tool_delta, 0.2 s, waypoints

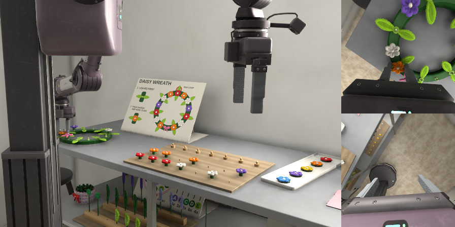R 149 103 687, 0 100 0, 9 0 -100, 110. L -490 395 1601, 0 100 -1, 100 0 -3, 34. Base. Camera 434, 0 18 98, 100 -1 0

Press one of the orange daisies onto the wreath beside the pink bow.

R500500500500500500500 L501501497500500500494
